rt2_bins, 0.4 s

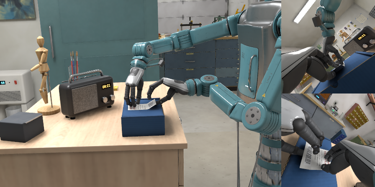R 574 5 92, 0 0 -100, 49 87 0, 20, tips 15 29 124, 21 64 125, 4 64 125. L 504 20 108, 76 2 -64, -64 -7 -76, 21, tips 15 -26 124, 21 -63 125, 4 -62 125. Base. Camera 546 1193 439, 0 -97 -25, -100 1 -4

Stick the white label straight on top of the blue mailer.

0 128 128 127 128 128 128 205 128 128 128 128 128 128 129 128 129 115 128 128 128 128 128 206 128 126 129 128 128 128 128 128 128 128 128 128
